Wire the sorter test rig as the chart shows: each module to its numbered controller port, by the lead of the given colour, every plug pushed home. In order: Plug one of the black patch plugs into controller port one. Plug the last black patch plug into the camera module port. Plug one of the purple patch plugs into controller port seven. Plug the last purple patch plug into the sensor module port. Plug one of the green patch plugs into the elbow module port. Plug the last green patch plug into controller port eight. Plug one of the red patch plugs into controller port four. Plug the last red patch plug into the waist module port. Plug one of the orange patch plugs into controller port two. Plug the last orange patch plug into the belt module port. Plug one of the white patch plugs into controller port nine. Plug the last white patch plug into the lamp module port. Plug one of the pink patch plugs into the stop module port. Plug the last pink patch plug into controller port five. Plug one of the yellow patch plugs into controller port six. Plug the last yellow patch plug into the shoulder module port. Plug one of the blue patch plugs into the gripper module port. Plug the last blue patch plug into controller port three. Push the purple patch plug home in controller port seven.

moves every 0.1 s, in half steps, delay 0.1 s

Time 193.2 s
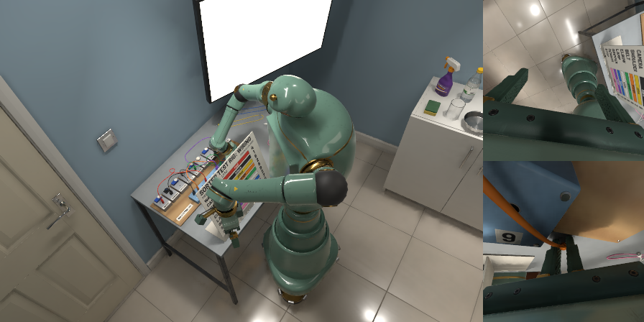C550 R471869555557582503495500600011e478775591 L470749385501600500474500597110e538674371

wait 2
R501476498
R501442498
R500406500500498500500
R501386498498496499500
R500376500500496500500
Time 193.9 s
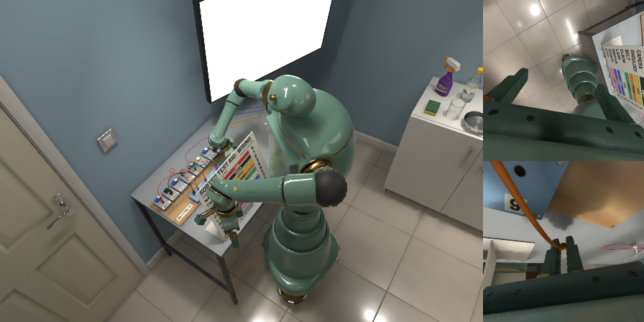C550 R471858555556583503494500600011e479768595 L470749385501600500474500597110e538674371

R493376502500496500500
R467390514499494504500
R436414524498494509500
R406450532498496514500
R384482529499496523500
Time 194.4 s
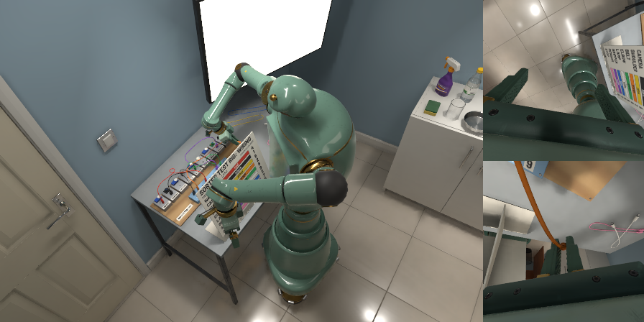C550 R466831557553585505490501599011e481752603 L470749385501600500474500597110e538674371

R374496502498496530500
R373498472496494539500
R377498446495496549500
R383496427494496556500
R384492417492496562500
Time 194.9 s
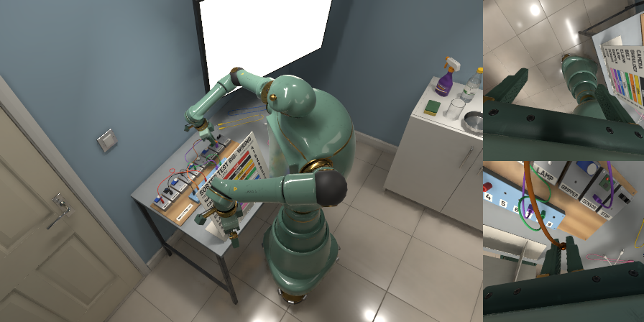C550 R432827555525597503486500599011e473756597 L470749385501600500474500597110e538674371

R385492416489498567500
R385500416489500570500
R389512420489498570500
R410546435489498565500
R439578457490498555500
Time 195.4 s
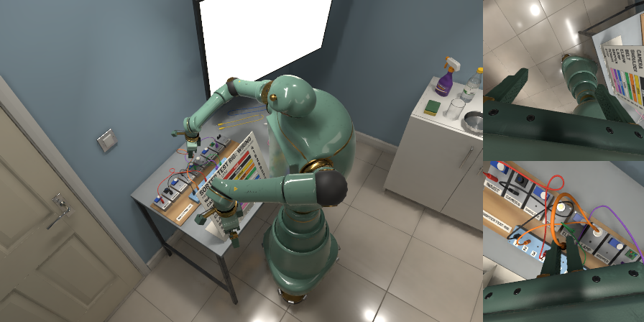C550 R402828533468595495484499599011e468765589 L470749385501600500474500597110e538674371

R470592477494500534500
R492586491
R501572498
R502556501
R503532500
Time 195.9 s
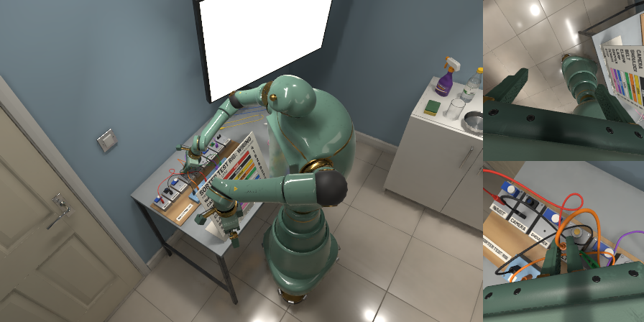C550 R394849527446583491484500599011e471779582 L470749385501600500474500597110e538674371

hold
hold
hold
R497504500498500499500
R496510502
